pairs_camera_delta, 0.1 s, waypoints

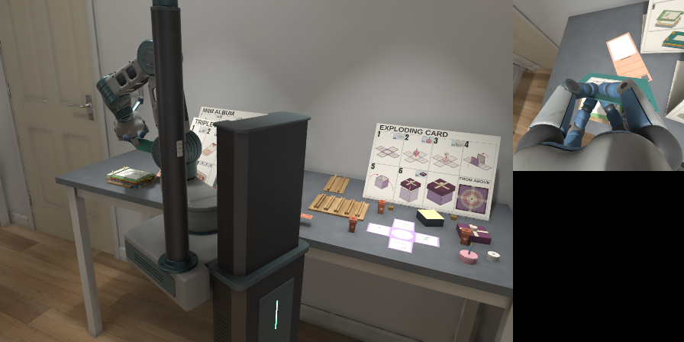R -473 -128 1436, -6 41 91, 37 86 -36, 7, tips 0 -12 158, 13 0 158, 0 13 158, -13 0 158. Base. Camera 557, 3 -94 -33

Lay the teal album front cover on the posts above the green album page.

position x=-70 y=+48 z=+22 rotation rx=+1.9 ry=-4.2 rz=-8.2 grip=-7 thumb thumb_x=+0 thumb_y=+3 thumb_z=-1 index index_x=-4 index_y=+0 index_z=-2 middle middle_x=+0 middle_y=-4 middle_z=-2 ring ring_x=+5 ring_y=+0 ring_z=-2 | base forward=+0 left=+0 turn_left=+0.0
